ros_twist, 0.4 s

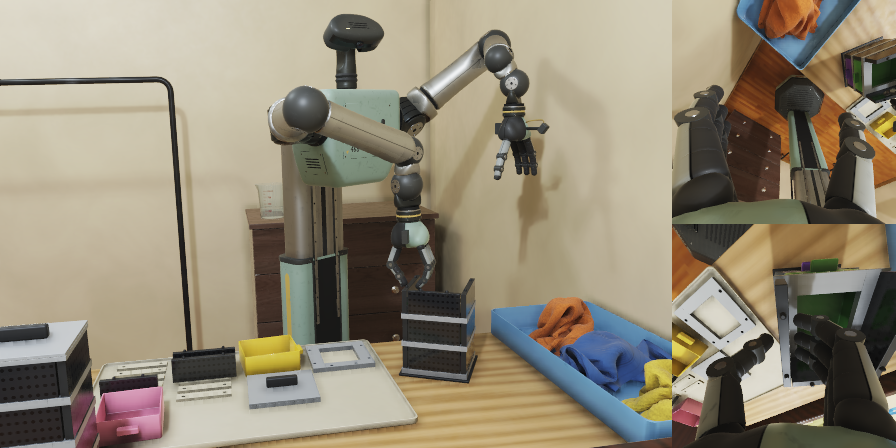R 432 -169 210, 4 2 -100, 89 46 5, 23, tips 0 -21 145, 23 20 146, 0 20 146, -23 20 147. L 482 203 445, 0 0 -100, 0 -100 0, 126, tips 0 76 145, 23 -74 147, 0 -74 147, -23 -74 147. Base. Camera 1373 -1314 607, -71 68 -17, 69 72 -3

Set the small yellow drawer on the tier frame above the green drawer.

right_twist: {linear: {x: -0.005, y: -0.004, z: 0.086}, angular: {x: 0.00, y: 0.00, z: 0.00}}
right_gripper: {position: 0.029}
right_thumb: {thumb_x: 0.000, thumb_y: -0.006, thumb_z: 0.000}
right_index: {index_x: 0.000, index_y: 0.006, index_z: 0.000}
right_middle: {middle_x: 0.000, middle_y: 0.007, middle_z: 0.000}
right_ring: {ring_x: 0.000, ring_y: 0.007, ring_z: 0.000}
left_twist: {linear: {x: 0.000, y: 0.000, z: 0.000}, angular: {x: 0.00, y: 0.00, z: 0.00}}
left_gripper: {position: 0.126}
left_thumb: {thumb_x: 0.000, thumb_y: 0.000, thumb_z: 0.000}
left_index: {index_x: 0.000, index_y: 0.000, index_z: 0.000}
left_middle: {middle_x: 0.000, middle_y: 0.000, middle_z: 0.000}
left_ring: {ring_x: 0.000, ring_y: 0.000, ring_z: 0.000}
cmd_vel: {linear: {x: 0.000, y: 0.000}, angular: {z: 0.000}}
